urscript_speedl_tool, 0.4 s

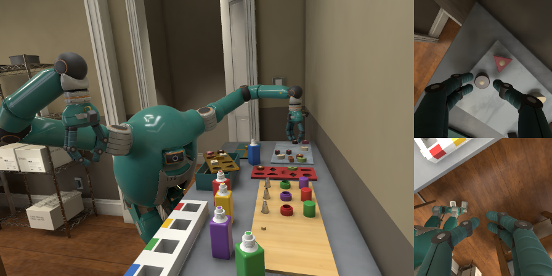R -328 181 631, 0 100 0, -65 0 -76, 12, tips 0 -15 145, 12 14 146, -12 14 147. L 427 342 1242, 0 100 -1, 32 -1 -95, 34, tips 0 26 145, 12 -25 146, -12 -25 147. Base. Camera 378, -2 23 97, 100 9 0

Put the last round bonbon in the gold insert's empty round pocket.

speedl(in_tool([0.000, 0.000, 0.000, 0.00, 0.00, 0.00]), a=5) # right
rq_move(232) # right
set_thumb([0.000, 0.000, 0.000]) # right
set_index([0.000, 0.000, 0.000]) # right
set_middle([0.000, 0.000, 0.000]) # right
speedl(in_tool([0.000, -0.001, 0.010, 0.00, 0.00, 0.00]), a=5) # left
rq_move(185) # left
set_thumb([0.000, 0.000, 0.000]) # left
set_index([0.000, 0.000, 0.000]) # left
set_middle([0.000, 0.000, 0.000]) # left
set_base([0.000, 0.000, 0.000])
